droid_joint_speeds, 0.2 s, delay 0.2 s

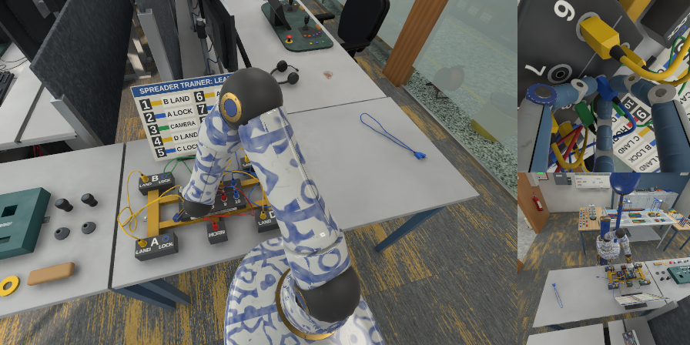R joints -14 43 29 130 -132 44 148, 478 247 872, 64 12 -76, 74 13 65, 18, tips 0 -17 146, 16 8 146, -13 9 146. Torso joints 571. Base. Camera 10 135 1585, 56 -13 -81, -23 -97 0

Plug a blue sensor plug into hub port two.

[-0.05, -0.10, -0.01, 0.00, 0.23, -0.11, -0.15, 0.81, 0.000, 0.000, 0.000, -0.007, -0.004, 0.000, 0.000, 0.000, 0.000, 0.000, 0.000, 0.000, 0.00]
